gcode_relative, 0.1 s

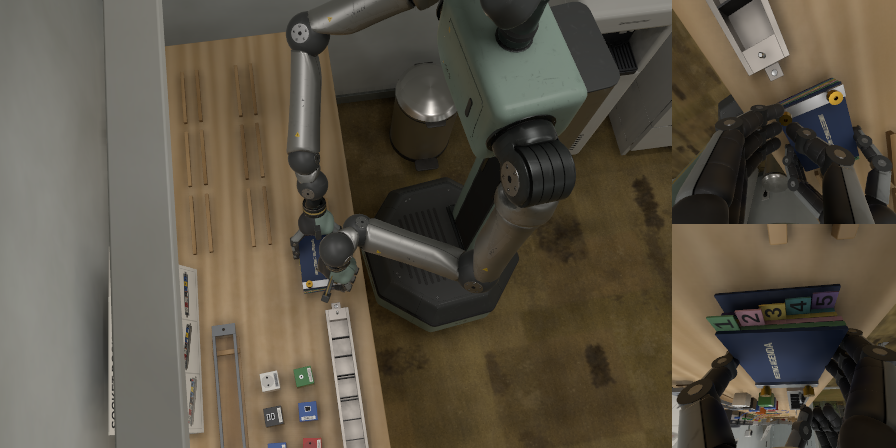R 465 93 30, 7 44 -89, -99 12 -3, 99, tips 0 -59 145, 23 55 147, 0 57 147, -23 57 146. L 440 188 84, 0 0 -100, 80 -60 0, 4, tips 0 12 145, 23 -9 147, 0 -10 146, -23 -10 147. Base. Camera 551 625 1758, -8 -32 -94, -97 26 -1

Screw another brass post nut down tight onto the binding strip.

T1 G91 G1 X0.0 Y0.0 Z0.0 A0.0 B0.0 C0.0 S83.6
T2 G91 G1 X-0.9 Y-0.6 Z-0.5 A-0.2 B-0.1 C12.4 S4.0
